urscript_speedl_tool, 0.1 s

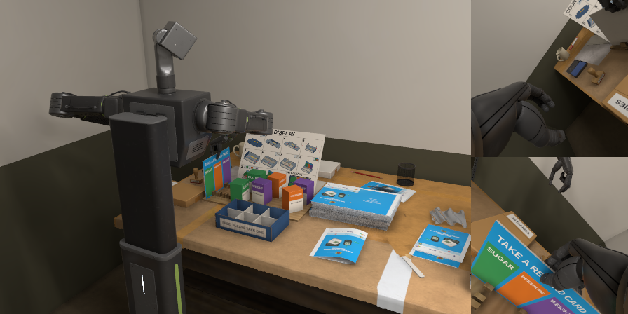R -116 687 1995, -5 100 7, -86 -7 51, 0, tips 12 35 105, 20 46 105, 5 46 105, -8 34 53, -18 33 47. L -461 630 2043, -4 97 24, -58 18 -79, 40, tips 13 -13 104, 20 -65 106, 5 -66 105, -9 -34 55, -18 -33 50. Base. Camera 1672, -1 33 95, 100 3 0

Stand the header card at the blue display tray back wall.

speedl(in_tool([-0.004, 0.011, -0.129, -0.06, 0.02, -0.04]), a=5) # right
rq_move(255) # right
set_thumb([0.000, 0.000, 0.000]) # right
set_index([0.000, 0.000, 0.000]) # right
set_middle([0.000, 0.000, 0.000]) # right
set_ring([0.000, 0.000, 0.000]) # right
set_little([0.000, 0.000, 0.000]) # right
speedl(in_tool([0.000, 0.000, 0.000, 0.00, 0.00, 0.00]), a=5) # left
rq_move(129) # left
set_thumb([0.000, 0.000, 0.000]) # left
set_index([0.000, 0.000, 0.000]) # left
set_middle([0.000, 0.000, 0.000]) # left
set_ring([0.000, 0.000, 0.000]) # left
set_little([0.000, 0.000, 0.000]) # left
set_base([0.000, 0.000, 0.00])
